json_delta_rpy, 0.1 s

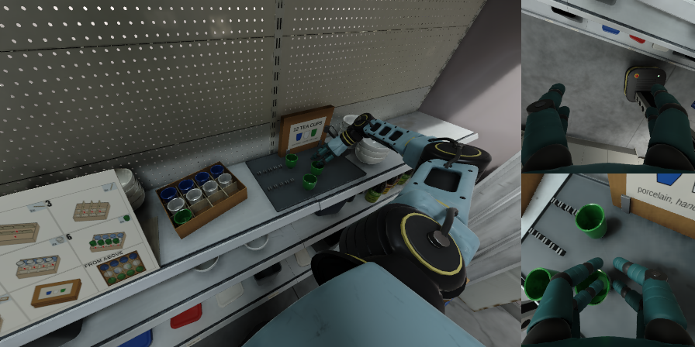R 389 -637 66, 50 32 -81, 31 -93 -18, 12, tips 18 -14 131, 19 14 131, -19 14 131, -19 -14 131. L 342 440 125, 0 0 -100, 0 -100 0, 112, tips 19 66 131, 19 -66 131, -19 -66 131, -19 66 131. Base. Head -42 43. Camera 113 -56 543, 54 -49 -69, -67 -74 0

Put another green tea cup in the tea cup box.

{"right": {"grip": 0.07, "thumb": {"thumb_x": 0.0, "thumb_y": 3.0, "thumb_z": 0.0}, "index": {"index_x": 0.0, "index_y": -2.6, "index_z": 0.1}, "middle": {"middle_x": 0.0, "middle_y": -13.1, "middle_z": -4.0}, "ring": {"ring_x": 0.0, "ring_y": 13.3, "ring_z": -4.2}}}
